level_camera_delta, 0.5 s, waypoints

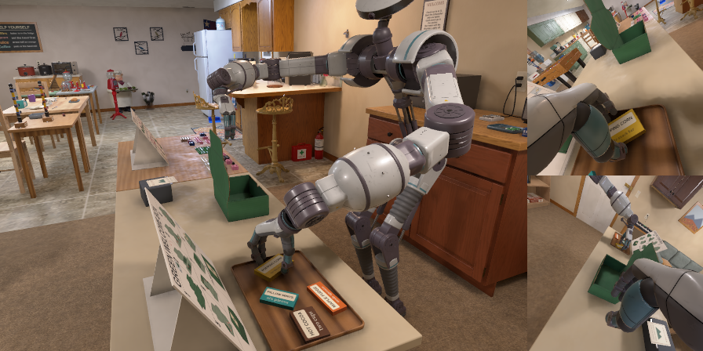R -158 348 1487, -1 100 0, 22 0 -97, 34, tips 22 31 153, 29 86 154, 6 86 155. L 14 556 813, -2 100 2, 73 3 -68, 62, tips 22 -18 153, 30 -105 154, 6 -95 155. Base. Camera 586, -1 35 94, 100 2 0

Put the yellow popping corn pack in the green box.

R500501500500500500499t500500500i500500500m500500499 L492510494499500499507t500504500i500498500m500497500 B500500500
